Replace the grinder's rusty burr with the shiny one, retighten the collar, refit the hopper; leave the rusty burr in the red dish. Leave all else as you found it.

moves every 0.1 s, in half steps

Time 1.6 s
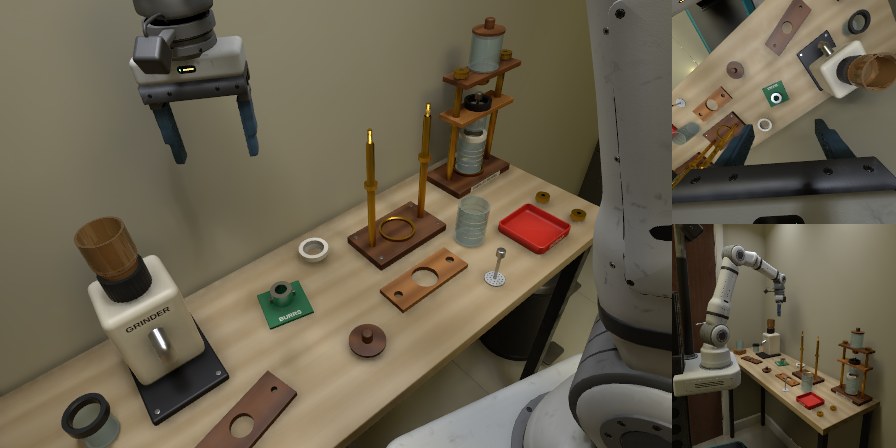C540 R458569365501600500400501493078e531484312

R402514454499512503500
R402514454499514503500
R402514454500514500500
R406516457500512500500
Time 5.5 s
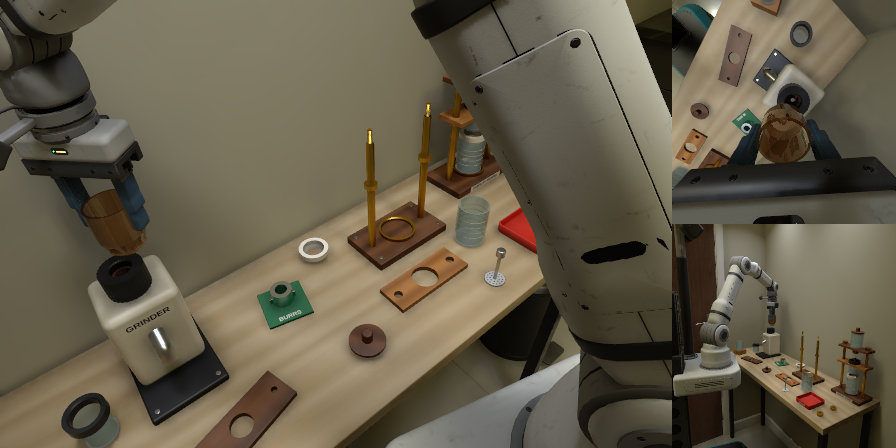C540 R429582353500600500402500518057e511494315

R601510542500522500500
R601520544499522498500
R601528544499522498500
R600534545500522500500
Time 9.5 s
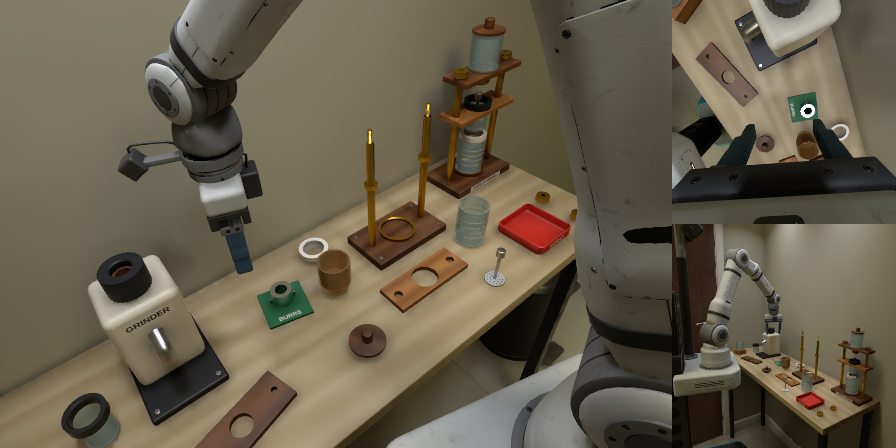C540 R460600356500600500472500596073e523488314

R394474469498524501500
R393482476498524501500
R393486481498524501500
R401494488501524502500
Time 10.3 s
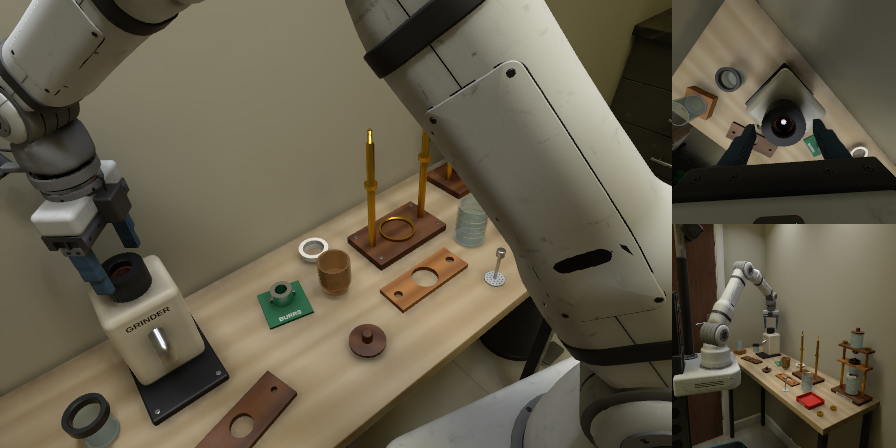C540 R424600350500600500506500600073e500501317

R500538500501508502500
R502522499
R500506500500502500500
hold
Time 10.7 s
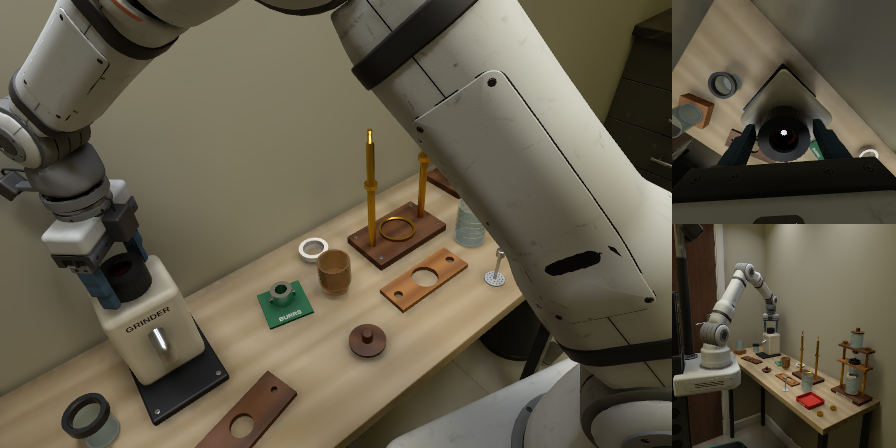C540 R424606350500600500510500599073e498502318

R500498500500500500460
R501500502500500500460
R501500502500500500460
R500500500500500500460
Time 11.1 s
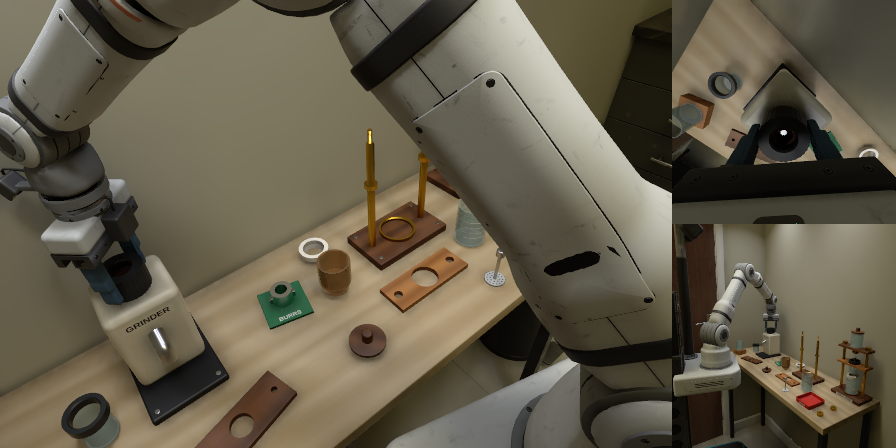C540 R424606350500600500510500599058e498502318

R500498500500500500490
R500498500500500500490
R500498500500500500490
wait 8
R500496500501454502500
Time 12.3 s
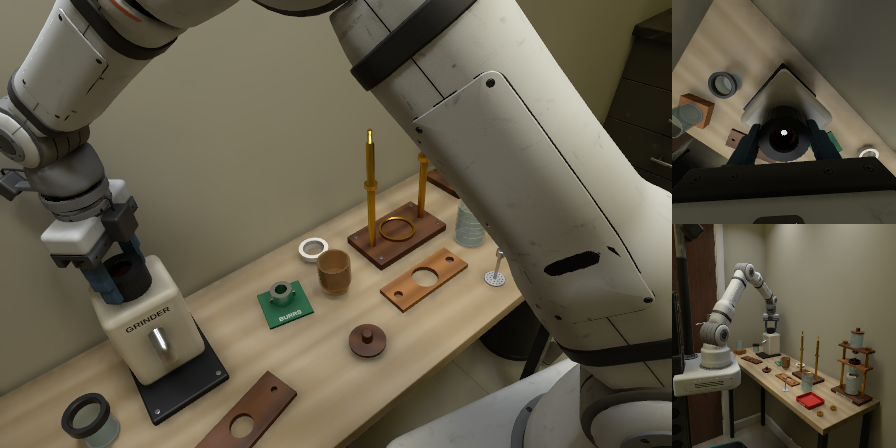C540 R424606350500600500510500599058e498502318

R500496500501408502500
R500496500501392502500
R500496500503392501500
R500496500503390501500
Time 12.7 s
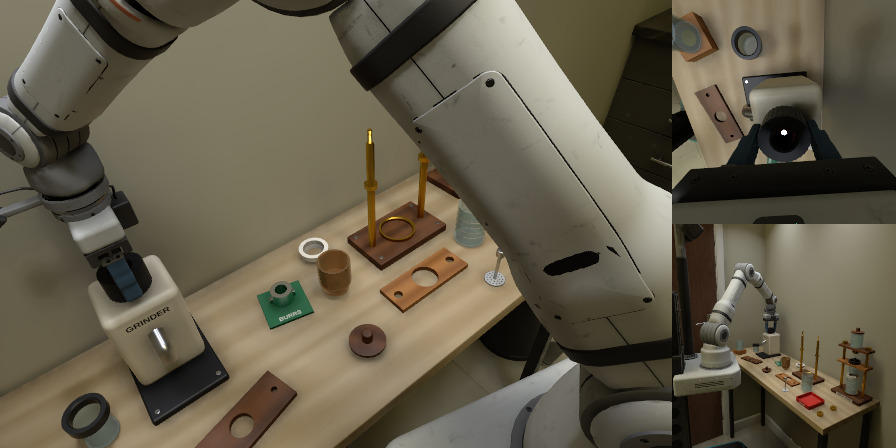C540 R424606350500600499433501574058e498502318

R500496500501390502500
R500496500501390502500
R501496502501392502500
R501496502501392502500
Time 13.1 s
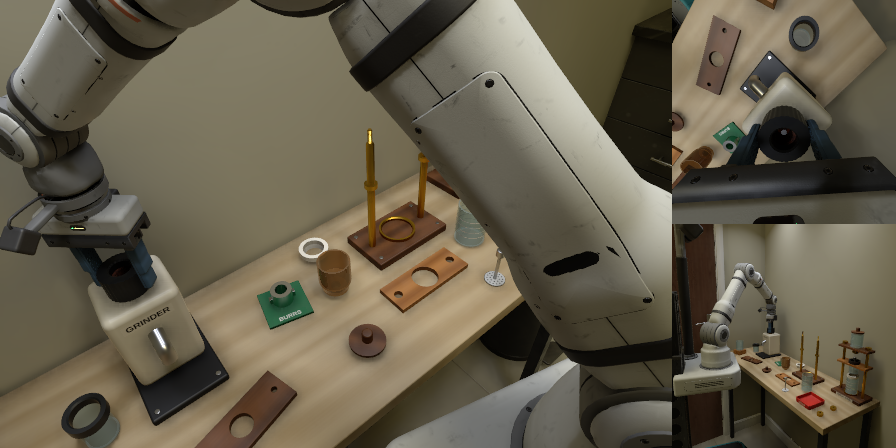C540 R424606350501600499400501501058e498503318

R501496502501390502500
R501496502501390502500
R501496502501390502500
R501496502501392502500
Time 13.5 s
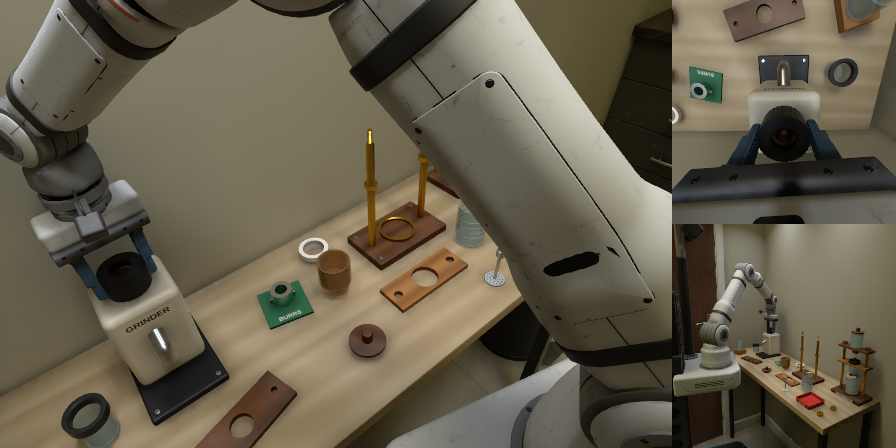C540 R424606350501600500431501427058e498502318

R500496500501392502500
R500496500501390502500
R498496501499390503500
R498496501499390503500
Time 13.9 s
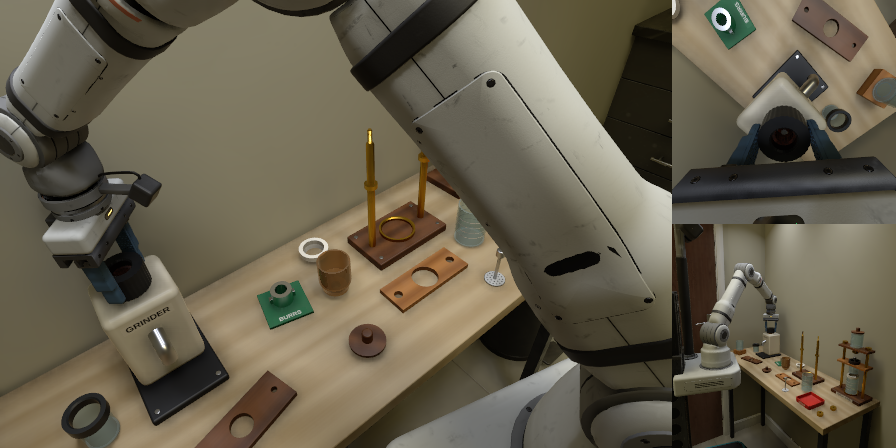C540 R424605350501600500506500400058e498502318

R500496500499390503500
R500496500501392502500
R500496500501392502500
R500496500501390502500
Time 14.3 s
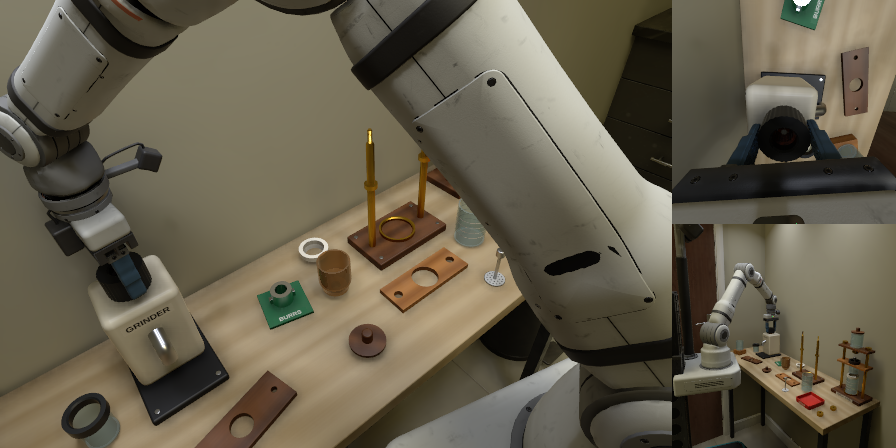C540 R424605350500600500577500436058e499502318

R500496500501390502500
R500496500501390502500
R500496500501398502500
R500496500501436502500
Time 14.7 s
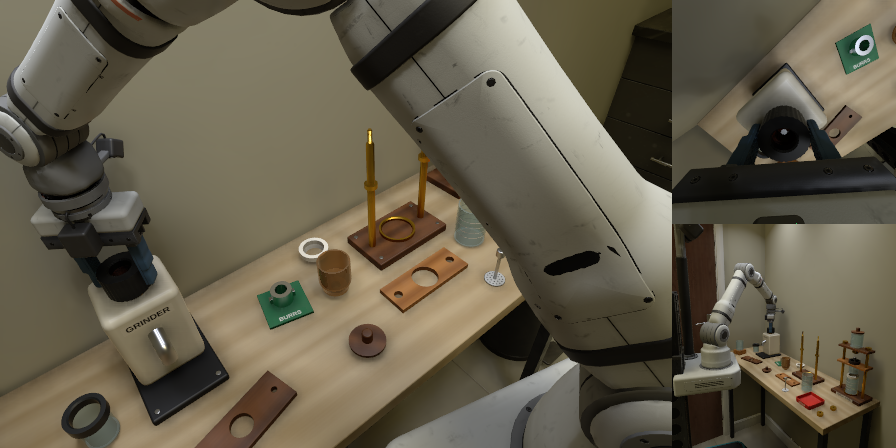C540 R424605350500600500600500501058e499502318

hold
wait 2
R500496500501500502511
hold
hold
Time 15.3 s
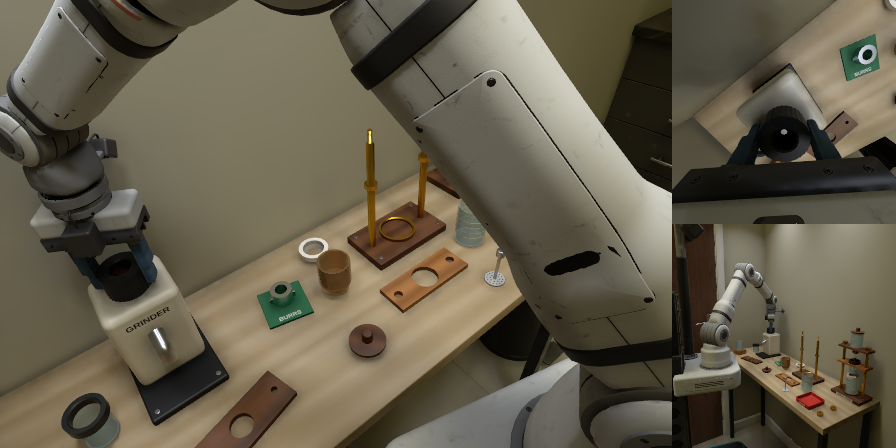C540 R424605350500600500599500511060e499502318

R500498500
hold
hold
R502500499500524500500
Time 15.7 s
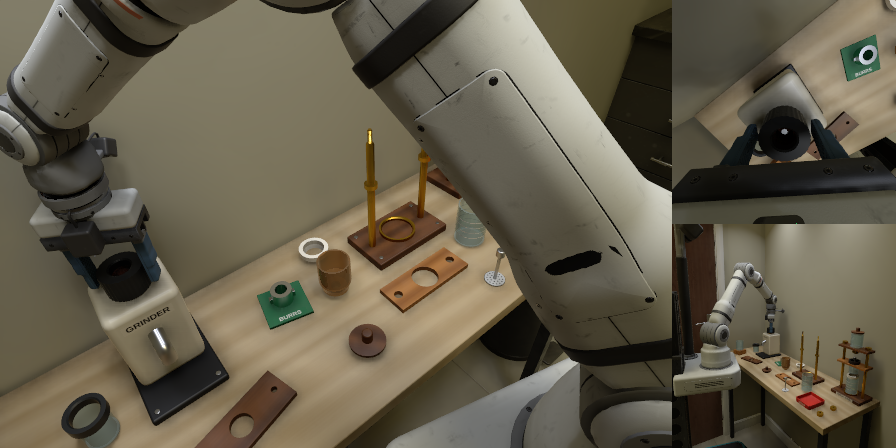C540 R424605350500600500599500511069e499502318

R502500499500568500500
R500500500498598501500
R500500500498608501500
R500498500497610499500
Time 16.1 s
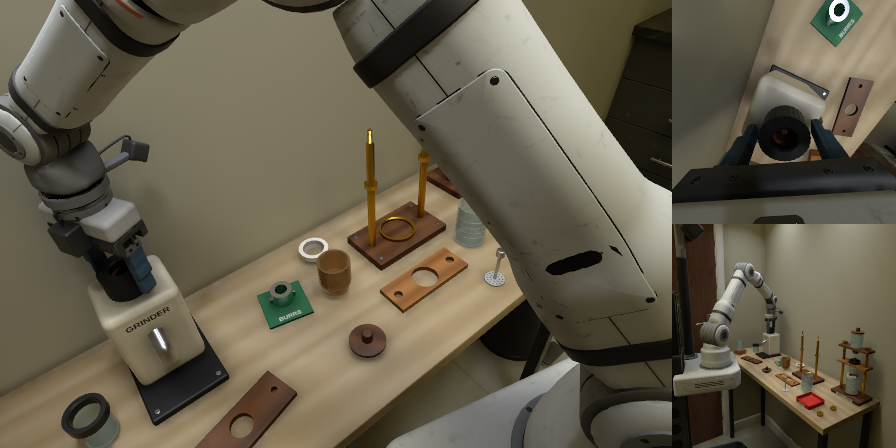C540 R424605350499600500586501449069e499502318

R500498500499610498500
R500500500500608500500
R499500498500608500500
R500500500498610501500
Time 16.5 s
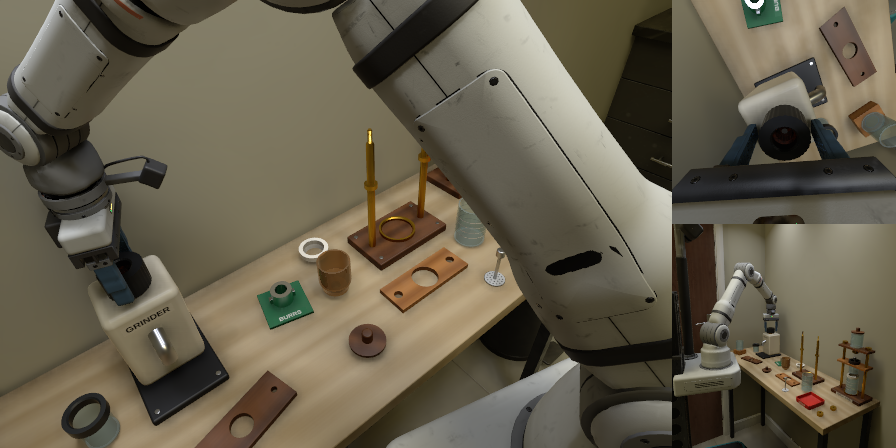C540 R424605350500600500522500402069e499502318

R500500500498610501500
R500500500500608500500
R502498499499608498500
R500500500498610501500
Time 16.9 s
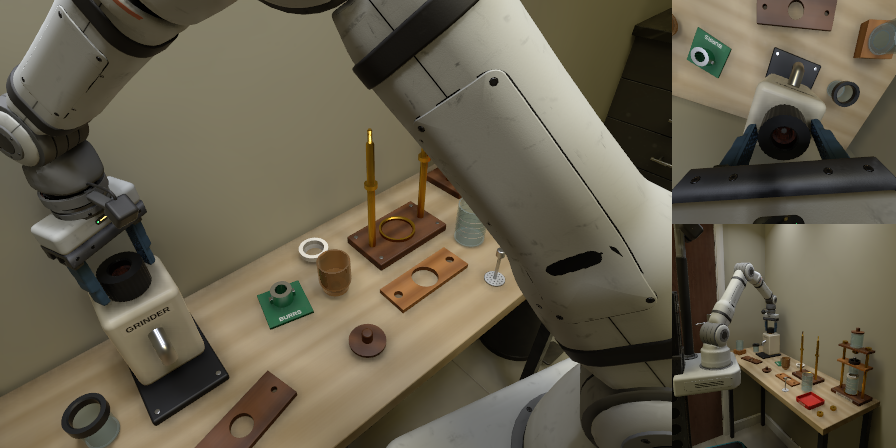C540 R424605350500600500444500417069e499502318

R500500500498610501500
R500498500500608500500
R500498500500608500500
R500500500498610501500
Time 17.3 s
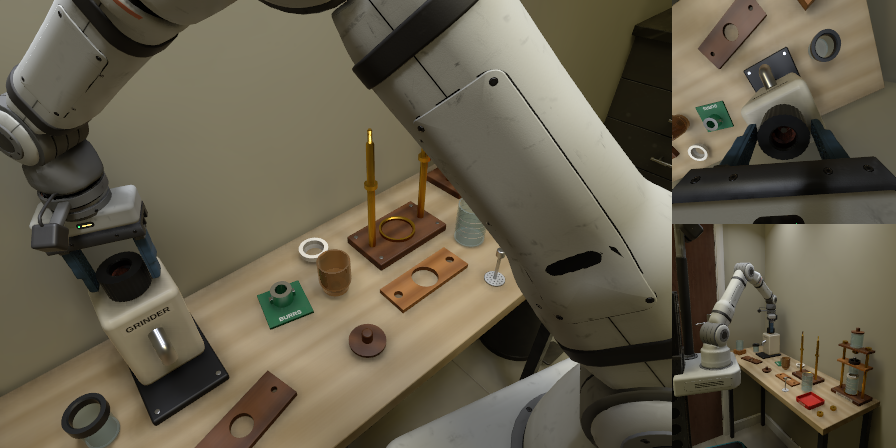C540 R424605350500600500401500485069e499502318

R500500500498610501500
R500500500500610500500
R499500498500608500500
R501500497498608501500
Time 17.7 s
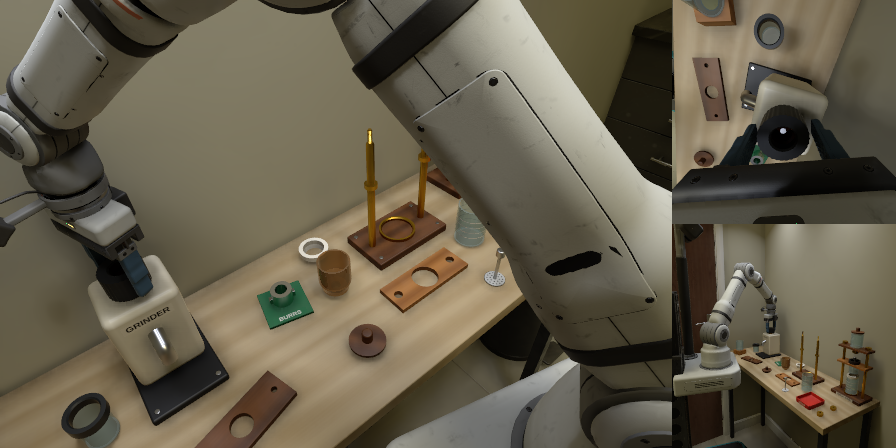C540 R423605350500600500421500562069e499502318

R502500499498610501500
R500498500500610500500
R500498500500608500500
R500500500500584500500
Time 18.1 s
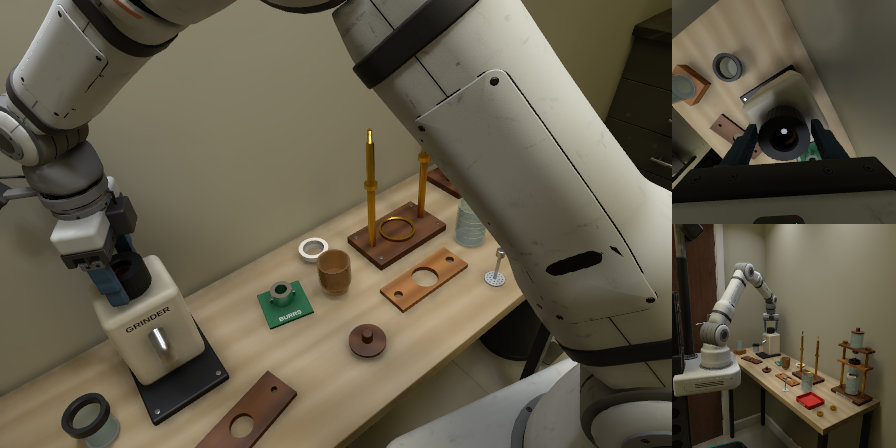C540 R424605350500600500492500600069e499502317

R500500500500542500500
R500500500
hold
R500500500500500500460
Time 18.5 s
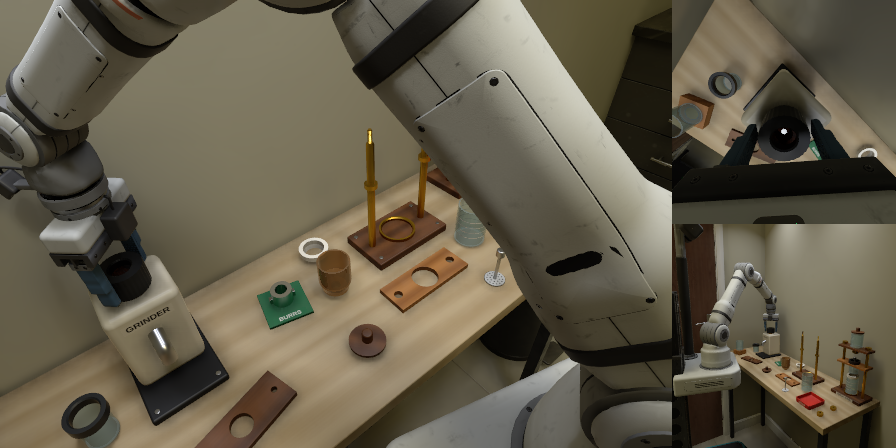C540 R424605350500600500510500599069e499502318

R500500500500500500460
R500498500500500500460
R500498500500500500460
R500498500500500500490
R500498500500498500490
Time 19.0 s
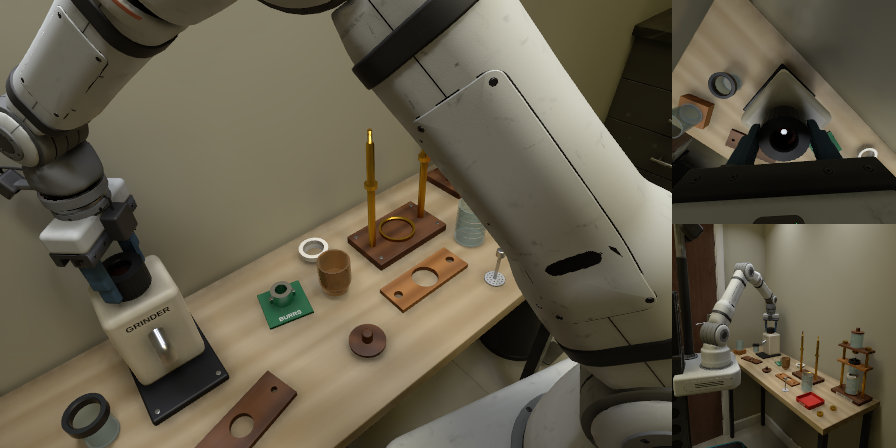C540 R423605350500600500510500599058e499502318

R500498500500474500490
R500498500500432500500
R500498500500402500500
R500496500500392500500
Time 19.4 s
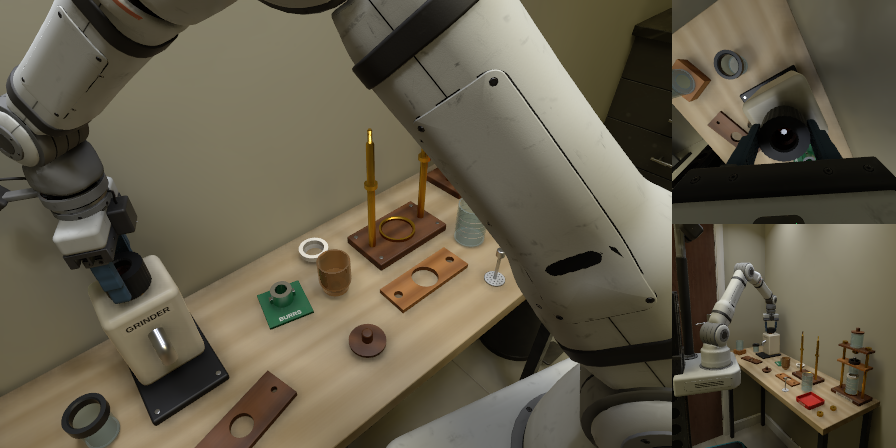C540 R423605350500600500467500594058e499502318

R500496500500392500500
R501496502502392499500
R501496502502390499500
R501496502502390499500
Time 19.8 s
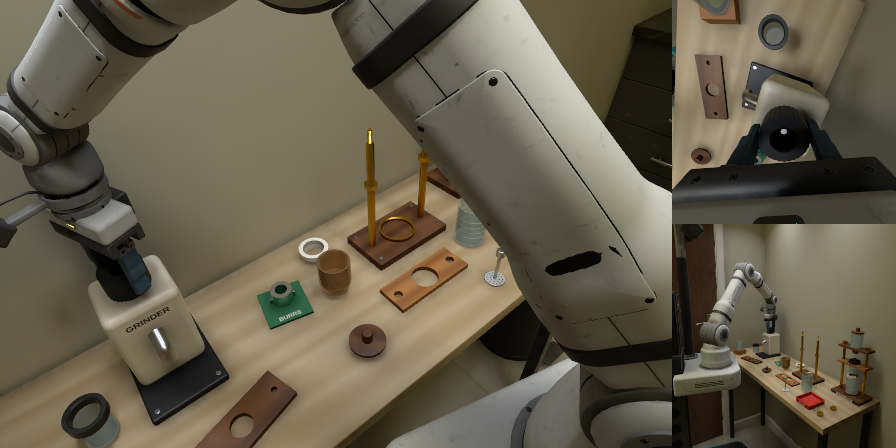C540 R424605350500600500409500541058e499502318

R501494502503390501500
R499494503503390501500
R499494503503390501500
R499494503503390501500
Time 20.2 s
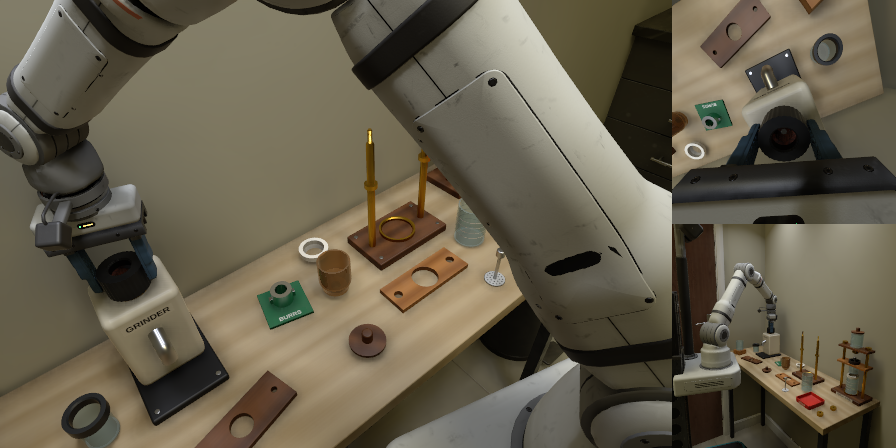C540 R424605350500600499408500461058e499502318

R499494503503392501500
R498494501503392501500
R498494501501390502500
R498494501502390504500
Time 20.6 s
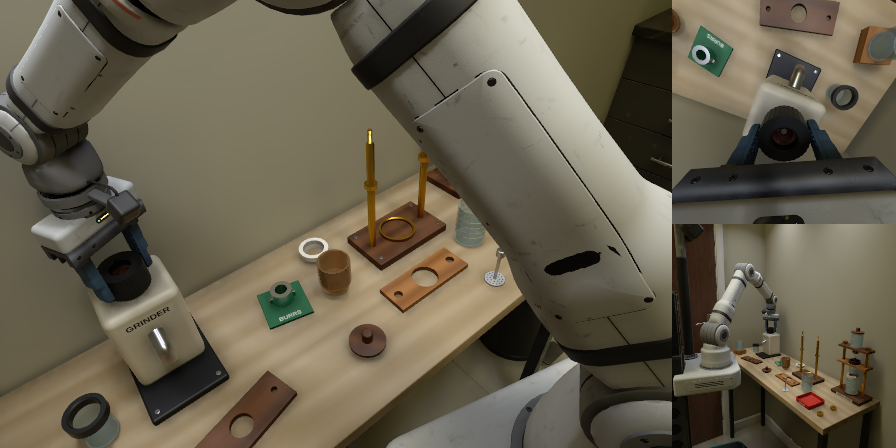C540 R424605350501600499466500406058e499502318

R498494501502390504500
R498494501501390502500
R498494501501390502500
R498494501501392502500
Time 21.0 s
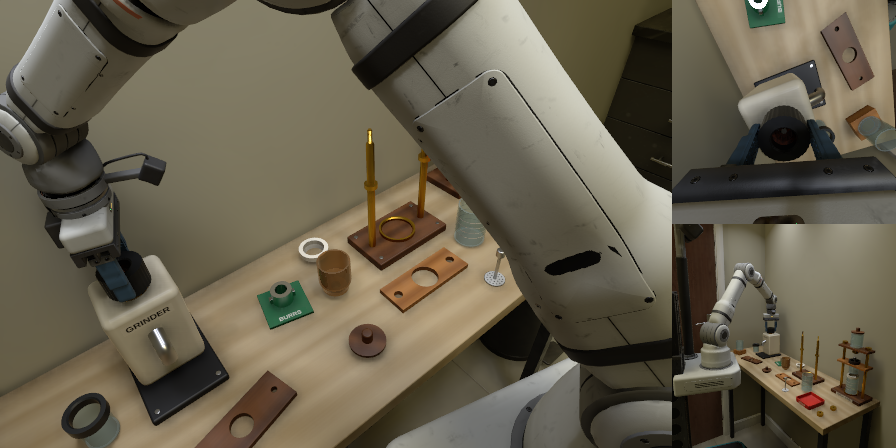C540 R424605350501600500546499411058e499502318

R497494499501392502500
R497494499501390502500
R497494499501390502500
R497494499501390502500
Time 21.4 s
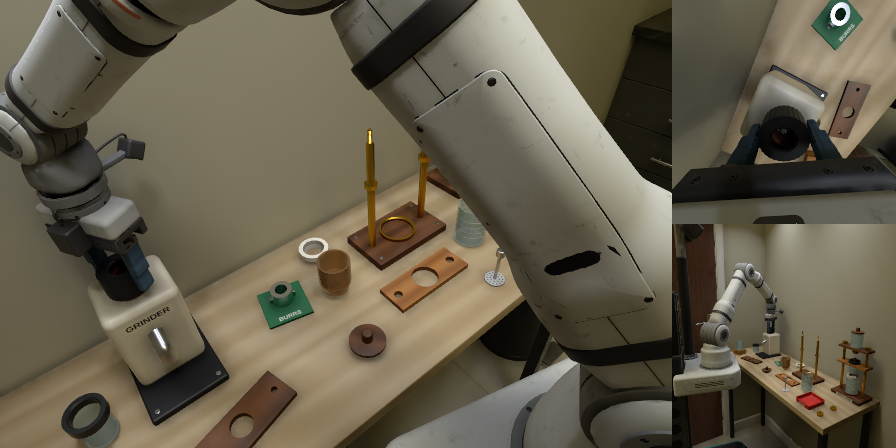C540 R424605350501600500596499472058e499502318

R499494498501416502500
R499494498501458502500
hold
hold
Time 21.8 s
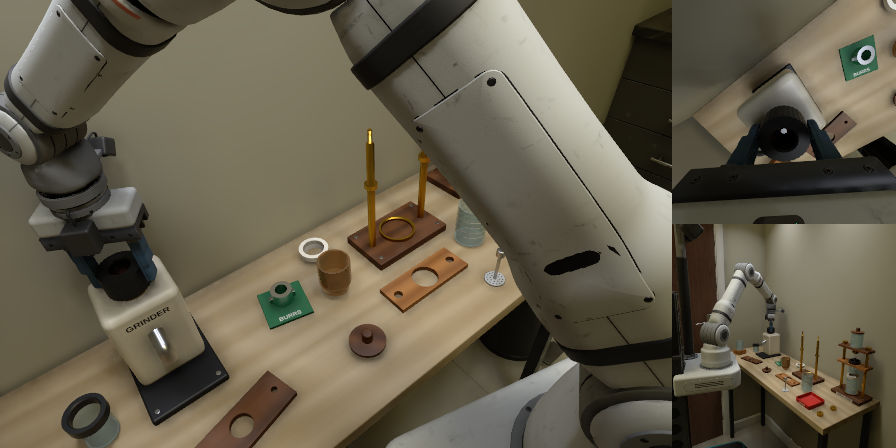C540 R424605350501600500599499511058e499502318

R499494498499502503511
hold
hold
hold
